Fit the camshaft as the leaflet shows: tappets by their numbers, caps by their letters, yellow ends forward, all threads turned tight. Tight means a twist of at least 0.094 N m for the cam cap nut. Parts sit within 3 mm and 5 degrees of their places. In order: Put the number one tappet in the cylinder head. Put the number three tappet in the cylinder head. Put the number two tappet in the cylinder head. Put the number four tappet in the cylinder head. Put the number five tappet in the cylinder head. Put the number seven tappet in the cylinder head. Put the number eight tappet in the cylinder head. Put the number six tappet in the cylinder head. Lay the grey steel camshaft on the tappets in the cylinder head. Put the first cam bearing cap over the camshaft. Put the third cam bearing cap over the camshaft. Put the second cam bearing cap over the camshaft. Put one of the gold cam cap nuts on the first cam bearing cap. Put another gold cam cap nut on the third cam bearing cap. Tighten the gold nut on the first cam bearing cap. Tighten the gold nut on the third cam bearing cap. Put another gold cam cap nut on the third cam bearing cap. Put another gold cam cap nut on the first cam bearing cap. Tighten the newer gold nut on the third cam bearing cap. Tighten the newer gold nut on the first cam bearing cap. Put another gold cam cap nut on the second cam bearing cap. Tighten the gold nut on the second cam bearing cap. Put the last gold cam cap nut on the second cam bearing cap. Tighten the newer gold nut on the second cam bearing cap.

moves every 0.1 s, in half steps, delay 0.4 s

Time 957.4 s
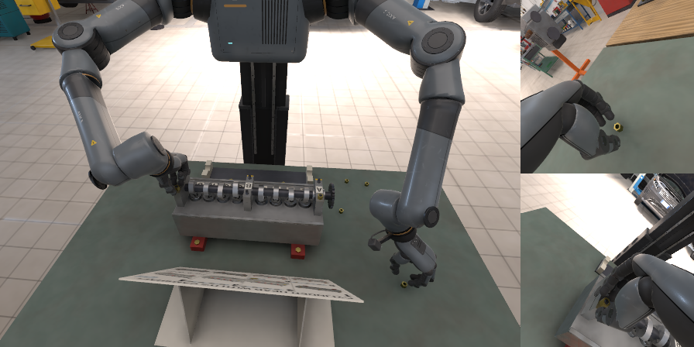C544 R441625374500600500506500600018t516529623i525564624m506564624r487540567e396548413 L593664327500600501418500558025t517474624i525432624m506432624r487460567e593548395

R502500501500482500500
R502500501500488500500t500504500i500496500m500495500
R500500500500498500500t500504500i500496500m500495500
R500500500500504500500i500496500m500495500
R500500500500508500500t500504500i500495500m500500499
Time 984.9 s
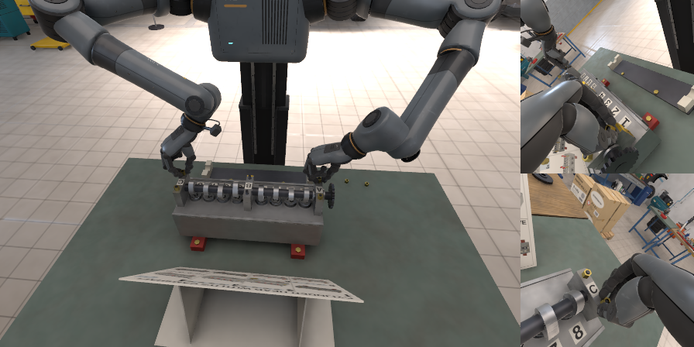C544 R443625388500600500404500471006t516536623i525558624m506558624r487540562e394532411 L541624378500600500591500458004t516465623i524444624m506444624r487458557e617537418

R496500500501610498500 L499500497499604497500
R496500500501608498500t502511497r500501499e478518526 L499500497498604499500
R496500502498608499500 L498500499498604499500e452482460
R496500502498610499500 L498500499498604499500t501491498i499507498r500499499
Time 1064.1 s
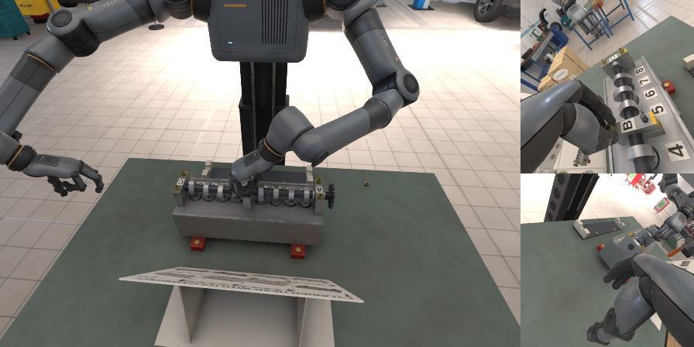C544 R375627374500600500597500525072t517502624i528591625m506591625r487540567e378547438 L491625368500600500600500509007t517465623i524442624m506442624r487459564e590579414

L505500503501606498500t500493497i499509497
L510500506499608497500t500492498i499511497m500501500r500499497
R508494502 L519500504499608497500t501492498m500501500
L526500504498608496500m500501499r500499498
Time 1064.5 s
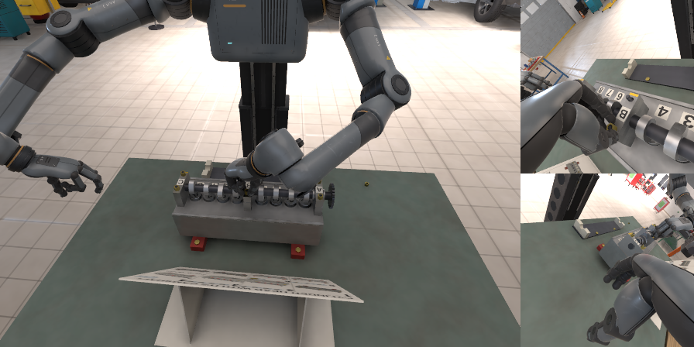C544 R375628374500600500597500525072t517502624i528591625m506591625r487540567e378547438 L490625367499600500575500434007t518465623i525437626m506446623r487459561e578575401

R514492499499498502500 L533500499499608495500r500499499e437434465
L538500490497608493500i499509497r500499499e445416463
R516494496 L543502482497608493500t500498499i499508497m500502500r500499499e452416471
L525504485498608499500e457430482
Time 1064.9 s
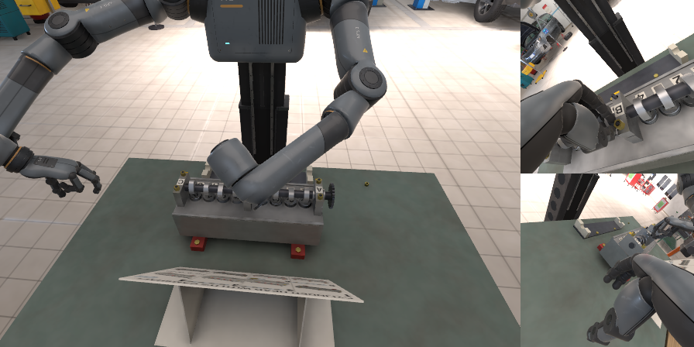C544 R373628374501600500597499524072t517502624i528591625m506591625r487540567e378547439 L486625369497600500494500400000t518457621i525439626m506447623r487458558e554564389

R502500497 L510506487497608498500e463434488
R492504502 L498512496498608496500e467444492
R492502505501502498500 L498512496498608496500
R499500502 L498512496498608499500
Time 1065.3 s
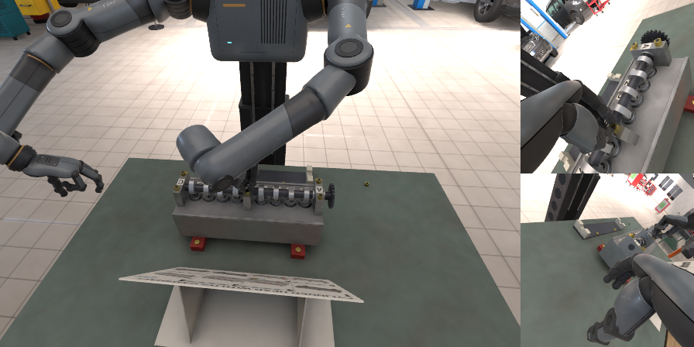C544 R376627374500600499597500526072t517502624i528591625m506591625r487540567e379547438 L491623368498600501424499435000t514459621i524445624m506447623r486457556e544547383

L499512497500608500500
L499512497502608501500
R498502496 L497512498502608501500
L498512499502608501500
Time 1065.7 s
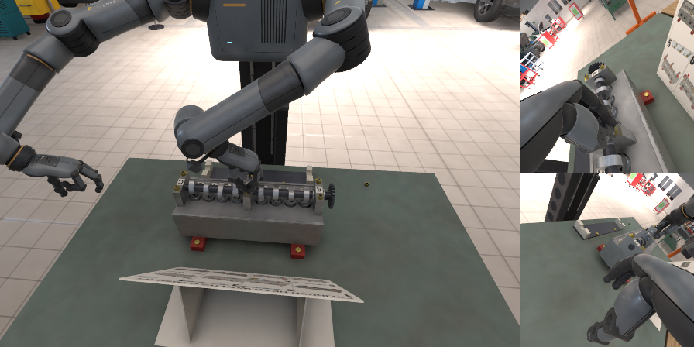C544 R375628374501600500597499525072t517502624i528591625m506591625r487540567e379547438 L490623369501600500400501500000t516458621i524446623m506447623r486457556e540538382

R500502496 L498512499502608501500
L497512501502608501500
R501502494 L499512502502608501500
L499512502503602502500
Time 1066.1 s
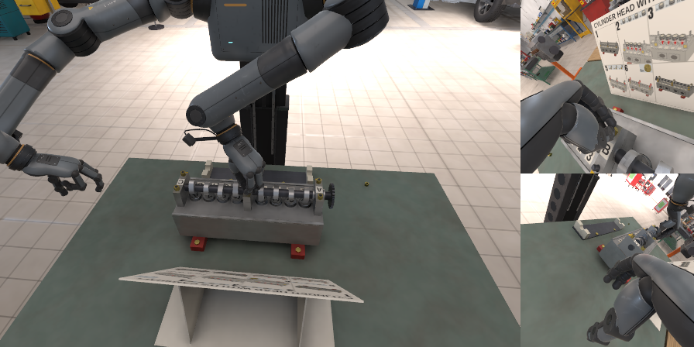C544 R375627375501600500597500525072t517502624i528591625m506591625r487540567e378547438 L490623369501600500439501579000t516459621i524447623m506448622r486457556e544523381

L500512504503564502500
L500512504502524501500
R499500497
hold
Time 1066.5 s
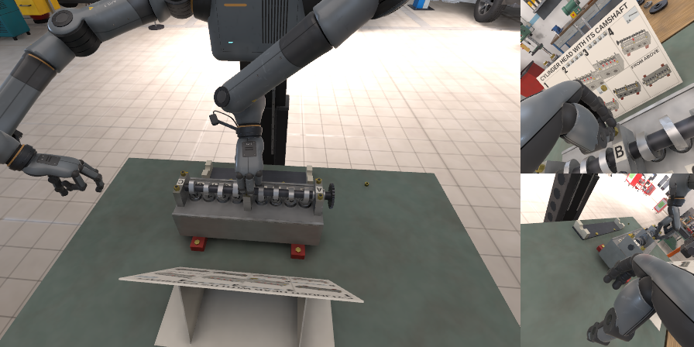C544 R375627374500600500597500525072t517502624i528591625m506591625r487540567e379547438 L490623368501600499504501600000t516459621i524447623m506448622r486457556e551514381

hold
L500512504501500503500t502499500i500499500m500497500r500501502
L500512504501498503500t501506502i501493502m500492502r500501505
L498510503502494501500t501511502i501489501m500488502r500502509
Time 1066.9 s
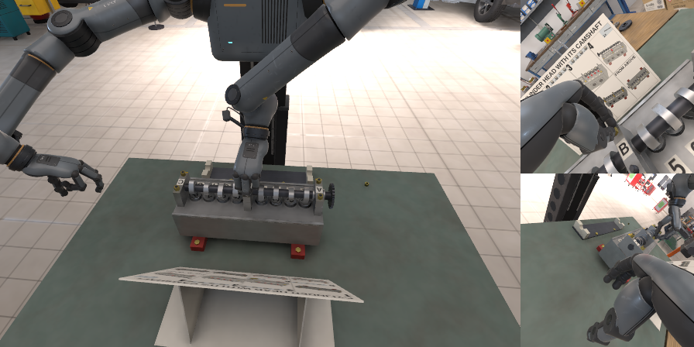C544 R375627374500600500597500525072t517502624i528591625m506591625r487540567e379547438 L490623368501600499523500597000t516459621i524447623m506448622r486457556e555510382

L498510503502484501500t501513503i501490501r500502508
L498510503501450503500t500514503r500501505
L497510505501412503500t501514503r500500502
L497510505501396503500t501514503
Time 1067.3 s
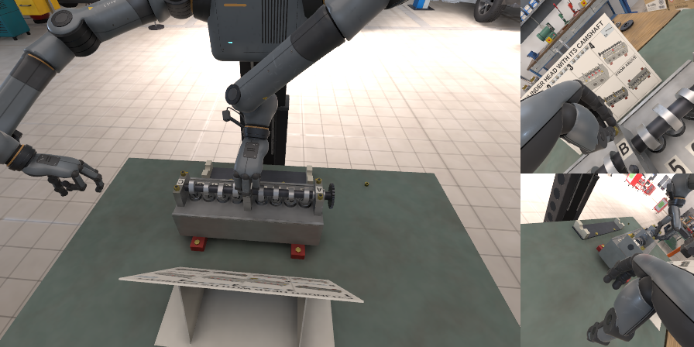C544 R375627374500600500597500525072t517502624i528591625m506591625r487540567e378547438 L490623368501600499521501598000t516460621i524443624m506443623r487458560e555511382

L496510507501392503500t501514503
L496504502499392502500t500503501
L499500502500392500500t500496499i500501500
L500500500500392500500t500494499
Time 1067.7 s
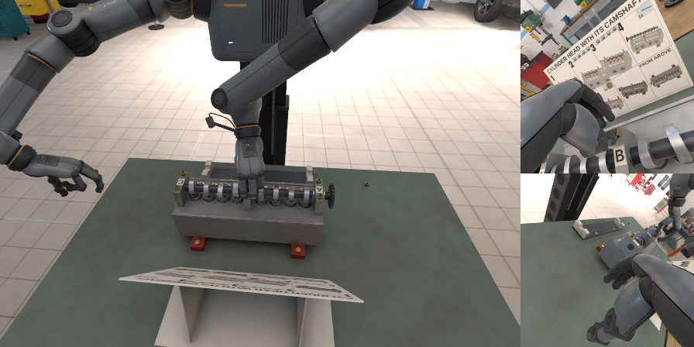C544 R375627374500600500597500525072t517502624i528591625m506591625r487540567e379547438 L490623368500600500465500594020t517472624i525435625m506436624r487460566e548519380

L501500498499394502500t500495499
L503500499497394501500
L503500499500394500500
L501502498500394500500
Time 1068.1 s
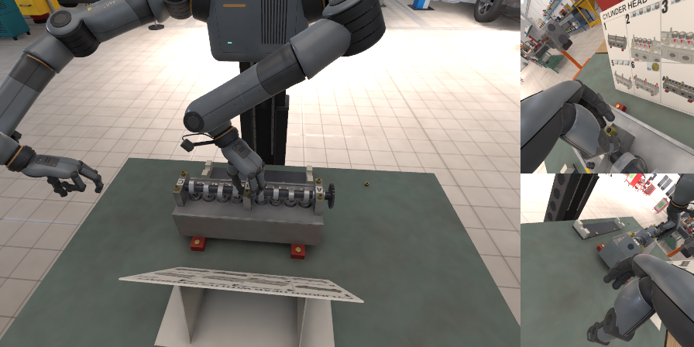C544 R375627374500600500597500525072t517502624i528591625m506591625r487540567e378547438 L490624368500600500407500537021t517473624i525436625m506436624r487460566e541532381

L504502498500394500500
L504500500499394502500
L504500500497392501500
L504500500498392499500
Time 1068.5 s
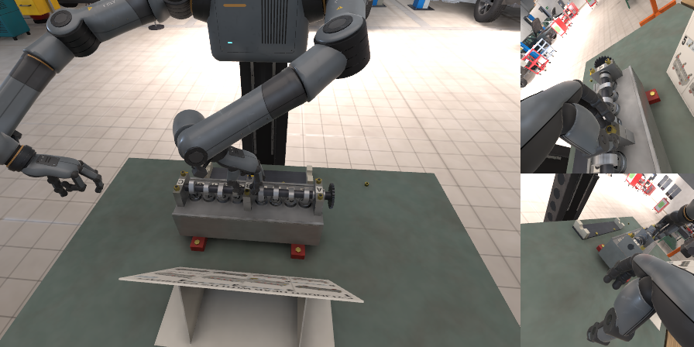C544 R375628374500600500597500525072t517502624i528591625m506591625r487540567e378547438 L490624368500600500410500457019t517471624i525436624m506436624r487460566e540543383

L502500501500394500500
L502502501499394502500
L502502501499392502500
L501500503499392502500
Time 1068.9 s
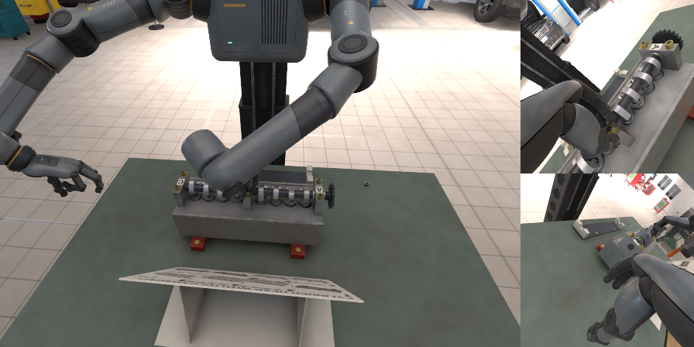C544 R375627374500600500597500525072t517502624i528591625m506591625r487540567e378547438 L491624368501600500470500404019t517471624i525436624m506436624r487460566e550550384

L502498504499392502500
L502500504497392501500
L500502504497396501500
L498502503499404502500e570478527
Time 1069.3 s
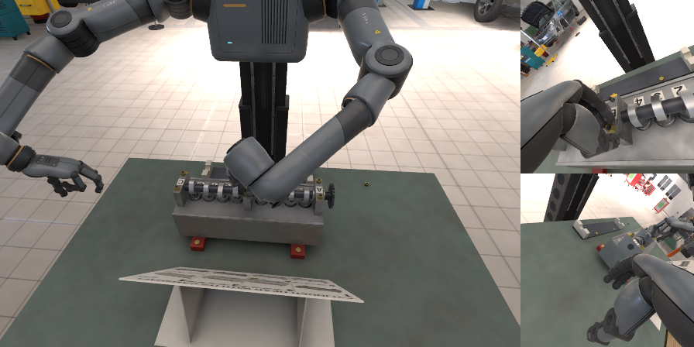C544 R375628374501600500597499525072t517502624i528591625m506591625r487540567e379547438 L491624368501600500541500409019t517471624i525436624m506436624r487460566e565554386

L498502503499412502500
L498500503497430501500
L497498501499456502500
L499500502499476502500
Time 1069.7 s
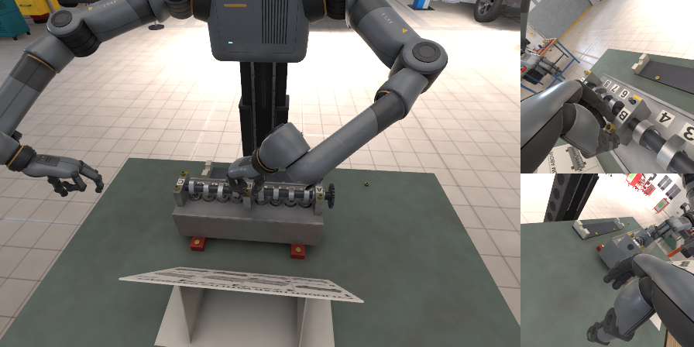C544 R375627374500600500597500525072t517502624i528591625m506591625r487540567e379547438 L491624368501600501597499474019t517471624i525436624m506436624r487460566e589554394

L499502502500482500500
R500500500 L500500500500482500500
L500500500500482500500
L499500502500484500500e505514508
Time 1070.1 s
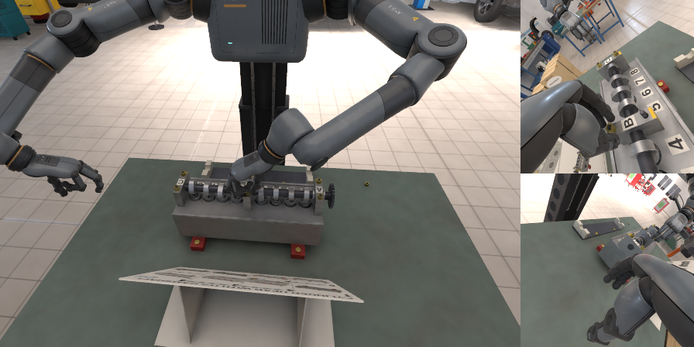C544 R375627374500600500597500525072t517502624i528591625m506591625r487540567e378547438 L491624368500600500599500511019t517471624i525436624m506436624r487460566e593549395

L498500503500484500500e509538520
L489500510500486500500e508578537
L489498507499486502500e500630570
L504500498500480500500e492638588
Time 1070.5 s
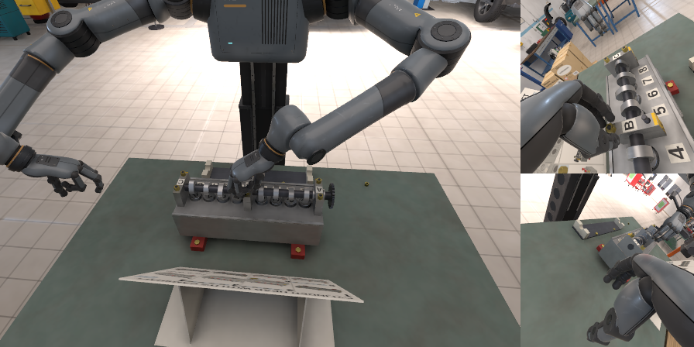C544 R375628374500600500597500525072t517502624i528591625m506591625r487540567e378547438 L491625368500600500597500524019t517471624i525436624m506436624r487460566e593546394

L511502493498478499500e485602577
L508502495498484499500e486558547
L501500498e492524518
hold
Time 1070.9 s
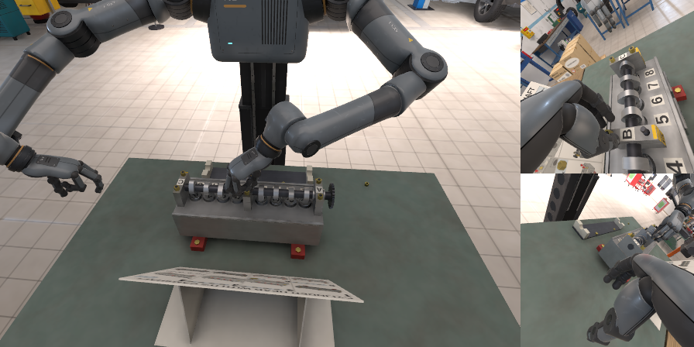C544 R375628374500600500597500525072t517502624i528591625m506591625r487540567e378547438 L489624369499600500593501536019t517471624i525436624m506436624r487460566e595564403

hold
L500500500500500500500
L496498502500490500500t500496500i500504500m500505500e480542534
L493498503500472500500e438600593
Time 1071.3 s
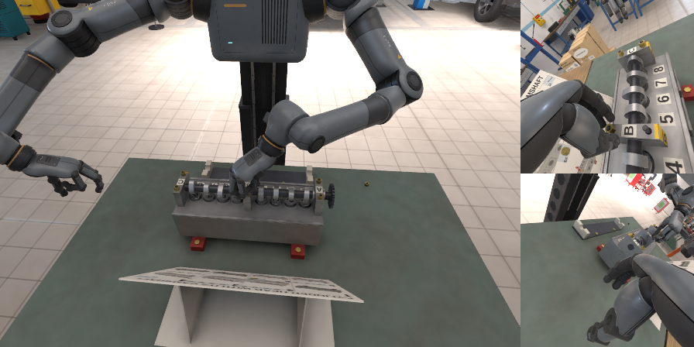C544 R375628374500600500597500525072t517502624i528591625m506591625r487540567e378547438 L491625368500600500589500545019t517471624i525436624m506436624r487460566e592579415

L496498502500456500500t500496500i500505500m500505500e403616628
L500498500498450499500t500501500i500505500m500505500e385594632
L503500499498462499500t500497499i500500499m500501499e405556597
Lt500493498i500501499m500501499r500500498
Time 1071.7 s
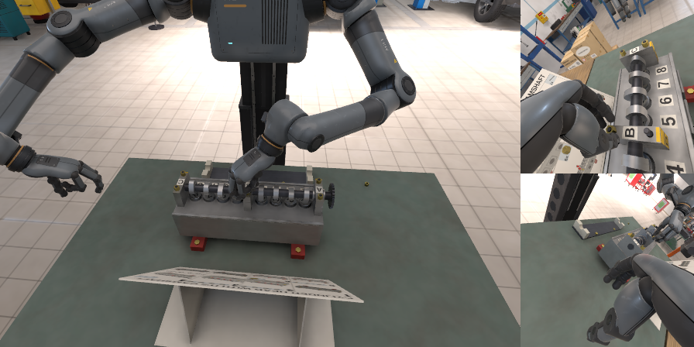C544 R375628374500600500597500525072t517502624i528591625m506591625r487540567e378547438 L490625368500600500587500550015t517469624i525438625m506438625r487460566e591582418

Lt501490497i500502499m500503498r500500497
L501500498500504500500t501493498i500502500m500503499
L501500498500510500500t500495499i500501500m500502499r500500497
L498498499498518499500t500494498r500500497
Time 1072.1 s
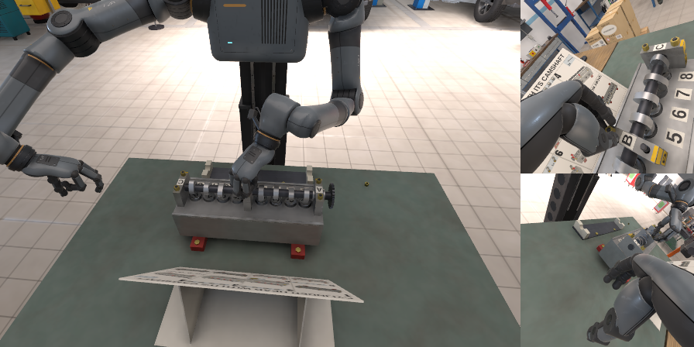C544 R375628374501600500597500525072t517502624i528591625m506591625r487540567e378547438 L490625369500600500568500573009t517468623i525442624m506442624r487460566e570602443

L498500499498540499500t499493498i500502499m500502499
L500500500500572500500t500492498m500503499r500500497
L501500498502594501500i500502499
L502500497502602501500t500491497i500502499m500504498r500499497e503470420
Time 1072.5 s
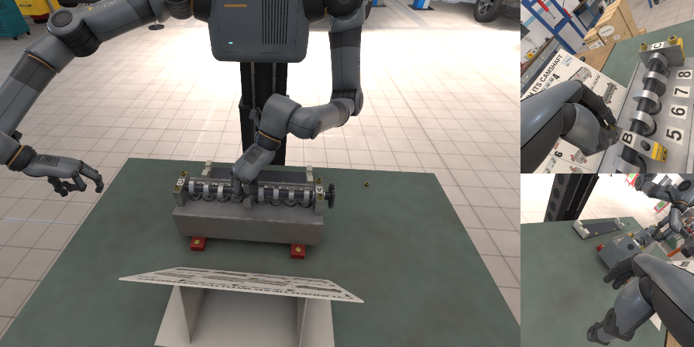C544 R375627374500600500597500525072t517502624i528591625m506591625r487540567e378547438 L491625369500600500572500569006t518465623i524442624m506443624r487460563e569602443

L499500497502602501500m500505498
L499500497500602500500i500504499r500499498
L499500497500602500500t499492498m500504499r500499499
L499500497502602501500e456456421
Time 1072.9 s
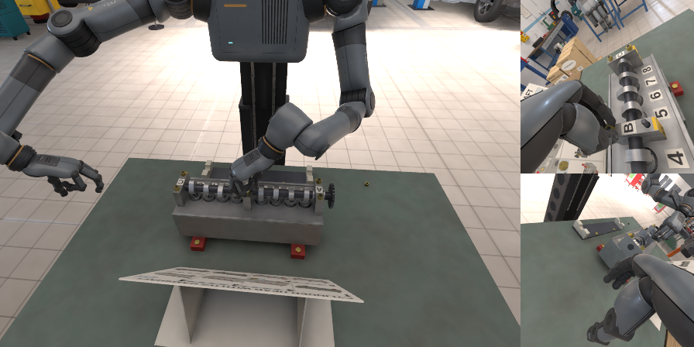C544 R375627374500600500597500525072t517502624i528591625m506591625r487540567e378547438 L491625369501600500598499520005t518464623i524443623m506442624r487459559e574598432

L499500497502602501500
L497500498500602500500e453440423
L497500498500602500500e458420417
L497500498501602498500e456406421
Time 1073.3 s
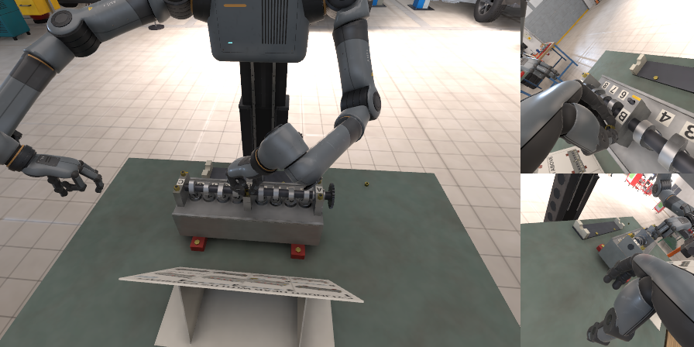C544 R375627374500600500597500525072t517502624i528591625m506591625r487540567e378547438 L491625368500600500584499446005t518464623i524443623m506443624r487458557e570590415

L498502496501602498500t498491497i500503499r500499499e449404433
L498502496500600500500e445404444
L498500499500600500500e444408457
L498500499501602498500i500505499m500505498e445416472
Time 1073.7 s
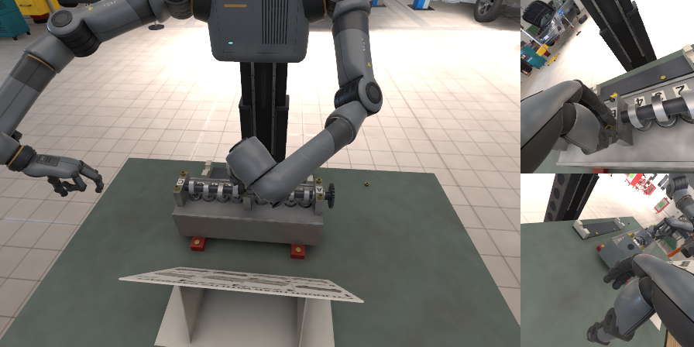C544 R375627374500600500597500525072t517502624i528591625m506591625r487540567e378547438 L491625368500600500514500401005t518464623i524443624m506443624r487458557e558571394

L498500499501602498500e448432481
L498500499500600500500e459444487
L500502500500602500500e473442491
L500502500500602500500
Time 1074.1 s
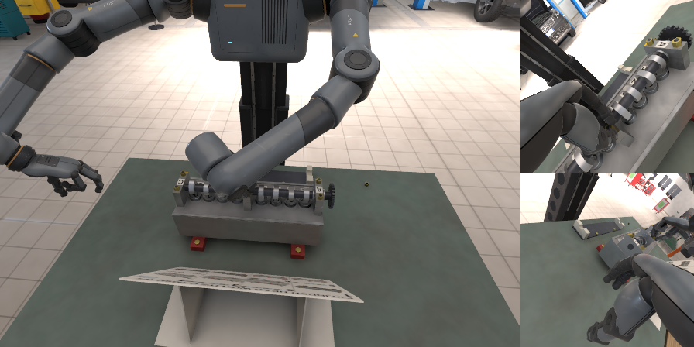C544 R375627374500600500597500525072t517502624i528591625m506591625r487540567e379547438 L490625368499600500449500414004t517464623i524443624m506443624r486457556e549556386

L500502500501602498500
L500502500501600498500
L500502500500600500500
L502502501500600500500
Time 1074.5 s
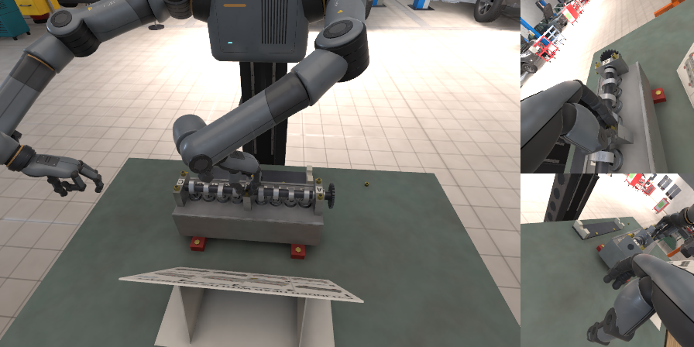C544 R375627374501600500597500525072t517502624i528591625m506591625r487540567e378547438 L490625368499600500404499474004t516464623i524444624m506442624r486457556e540543383

L502500501500576500500
L502502501500536500500
hold
hold
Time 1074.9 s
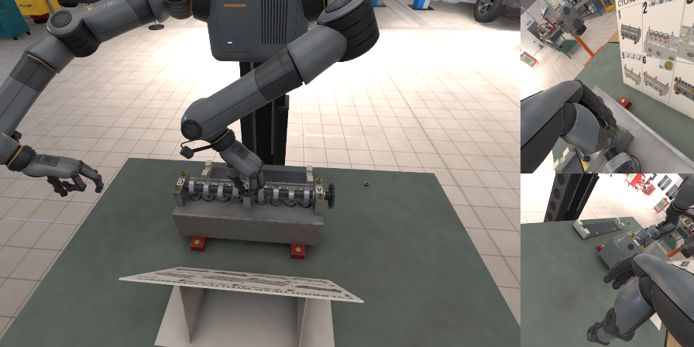C544 R375628374501600500597500525072t517502624i528591625m506591625r487540567e379547438 L489625368500600500413500549004t516464623i524444624m506443624r486457556e541532381

hold
L503500499500496500500t500495499i500502499m500503499
L503500499500494500500t500501500i500501500m500501500
L503500499500492500500i500499500m500499500
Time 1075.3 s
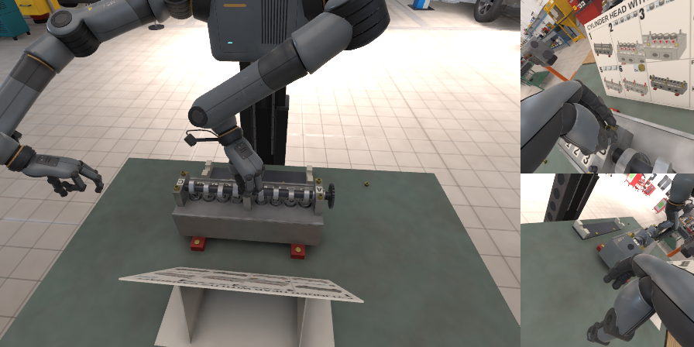C544 R375628374501600500597500525072t517502624i528591625m506591625r487540567e379547438 L489625368500600500428500570004t516464623i524444624m506443624r486457556e543527381

L502498501500484500500t500501500i500498500m500498500
L500498500500450500500t500501500i500497500m500497500
L501496498500416500500t500502500i500497500m500497500
L501498498500400500500t500503499i500496500m500497500
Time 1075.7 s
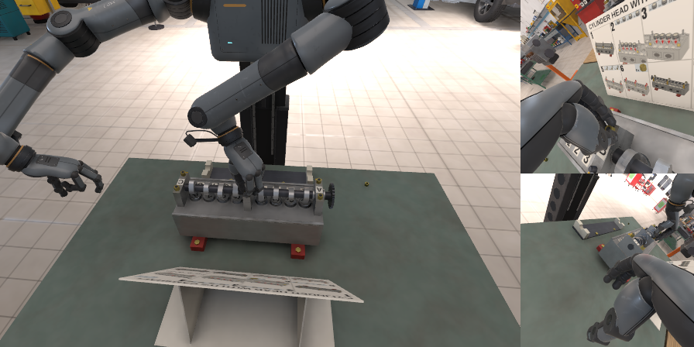C544 R375628374500600500597500525072t517502624i528591625m506591625r487540567e379547438 L490625368500600500426500567007t516467623i524444624m506443624r486457556e543527381

L500502500500398500500
L501502498500398500500t500501500i500497500m500497500r500501503
L503502499499406502500i500497501r500501505
L502502501499442502500m500498500r500501505
